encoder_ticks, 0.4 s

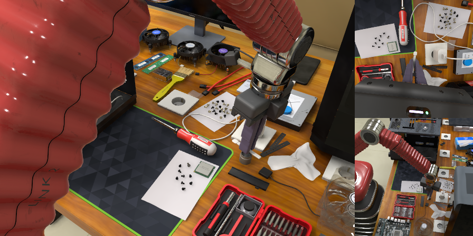R joints 5 38 93 8 49 -88, 629 -25 52, 1 11 -99, 98 -22 -1, 7. Camera 94 -209 600, 62 44 -65, 57 -82 -1
2106,2481,3106,2141,2605,1050,7

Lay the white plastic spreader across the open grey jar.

2107,2485,3106,2140,2597,1049,0
